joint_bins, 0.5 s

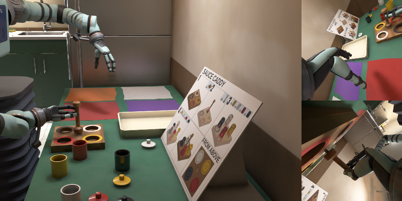R joints 6 53 -61 117 -99 -37 61, 357 -124 106, 100 9 2, -9 99 9, 9, tips 13 23 105, 18 44 106, 4 46 105. L joints 59 72 -61 122 84 -57 36, 439 173 201, 0 0 -100, -70 72 0, 81, tips 13 10 103, 18 -89 104, 3 -89 105. Torso joints 310. Base. Camera 531 -1219 483, 8 95 -29, 100 -8 1

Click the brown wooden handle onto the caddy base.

128 127 127 126 128 129 128 0 128 128 128 128 128 128 128 128 128 128 128 128 128 128 128 128 255 128 128 128 128 128 128 128 128 128 128 128 128 128
